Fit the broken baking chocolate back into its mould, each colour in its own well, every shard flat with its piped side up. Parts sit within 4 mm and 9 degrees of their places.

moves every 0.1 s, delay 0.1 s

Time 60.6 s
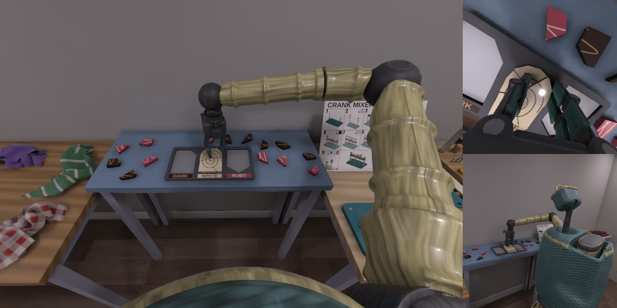C544 R483632394500600500596500527048e599554369 E484544

hold
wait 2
R499493500e500501500
R500487500
R505487499500496500500
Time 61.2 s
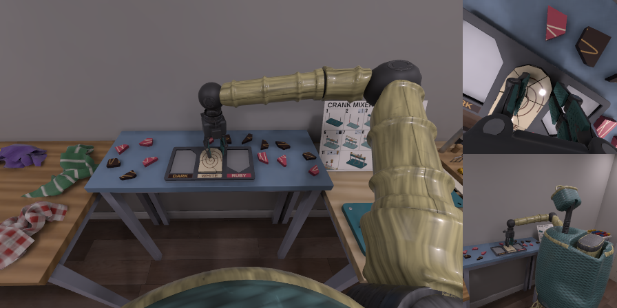C544 R483631394500600500596500527048e599554369 E484544

R513491497500489500500
R529495494500476500500e530503487
R543498491500464500500e542509481
R551499489500457500500e550510475
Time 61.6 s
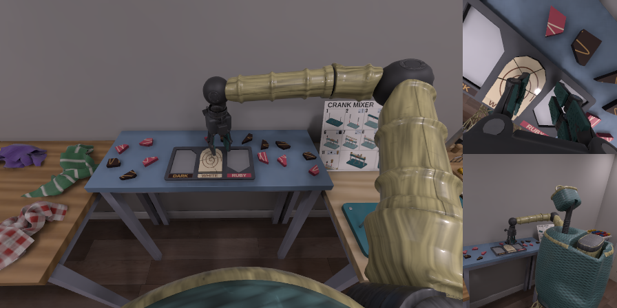C544 R490627393500600500589500545048e606553366 E484544

R553500489500455500500e549510472
R552500489500455499500e548511470
R553500488500454499500e547512467
R553500489500455499500e544510465
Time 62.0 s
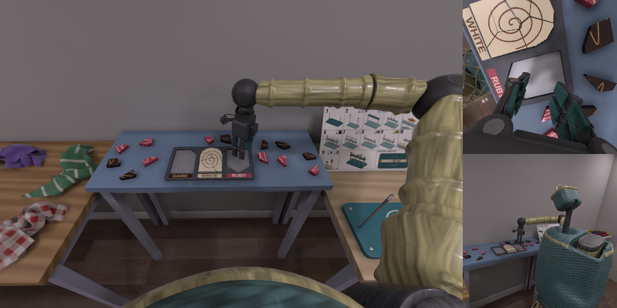C544 R509627389499600500551500586048e627558354 E484544

R551500489500457499500e543511463
R549500490500458499500e540511462
R548500490500458499500e536512462
R549500490500458499500e534512460
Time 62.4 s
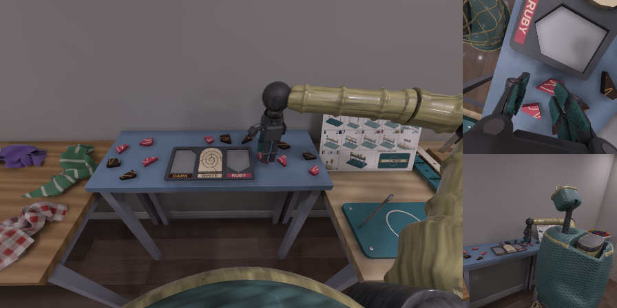C544 R535627384499600500479500598048e646563338 E484544

R548499490500459499500e531514460
R548499490500459499500
R548501490500458499500
R547502490500459499500
